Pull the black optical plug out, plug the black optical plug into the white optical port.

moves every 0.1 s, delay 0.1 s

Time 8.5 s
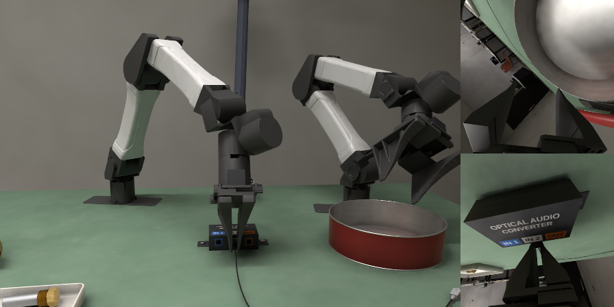C510 R509569409510587451599492507009 L578547413467556424582557506075

R494517517509498504500
R493518520510498505500
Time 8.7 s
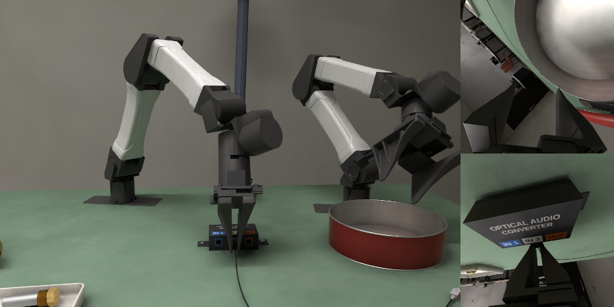C510 R509570410510587452599493508009 L578547413467556424582557506075

R493516519510498504500
R492515521
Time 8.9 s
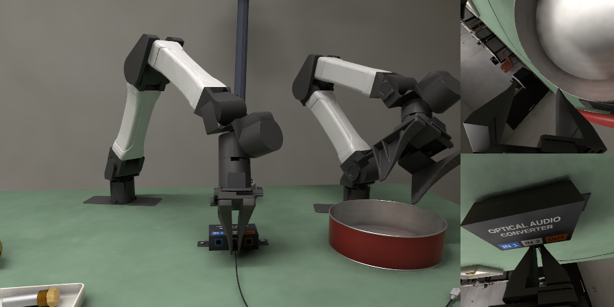C510 R509570410511587452599492508009 L578547413467556424582557506075

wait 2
R489514539517495504500
R485514558524492505500
R480517579531490508500
R475521600537489512500
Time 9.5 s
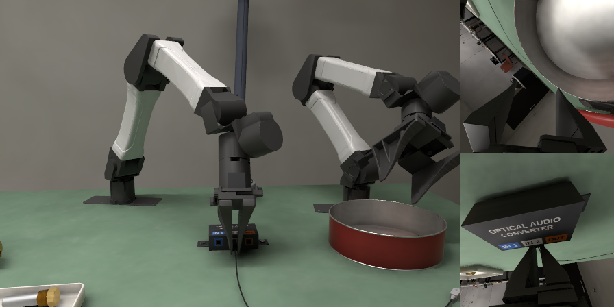C510 R509570411511588454599491508009 L578547413467556424582557506075

R469523615543488516500
R463524628548487519500
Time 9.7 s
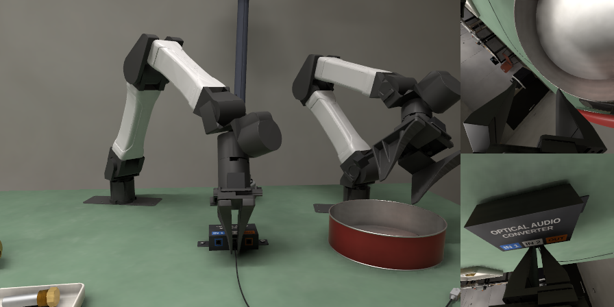C510 R509570412513588455599490509009 L578547413467556424582557506075

R460524629549487520500
R459524625
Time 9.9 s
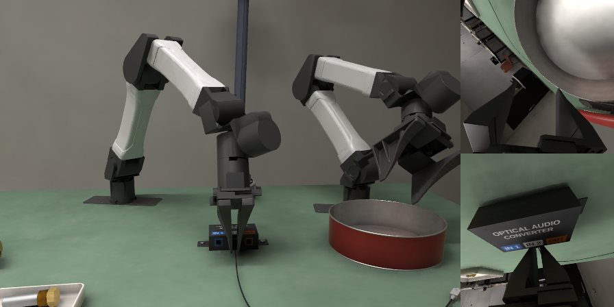C510 R510570413513589456599490509009 L578547413467556424582557506075

hold
hold
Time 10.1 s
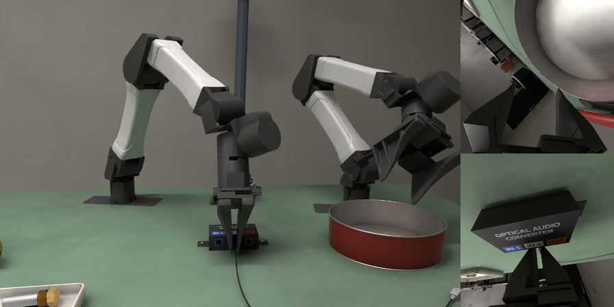C510 R510570414513589456599490510009 L578547413467556424582557506075

R467525604542489517500
R474525586535490514500
R481521568528492511500
R487517550520493508500
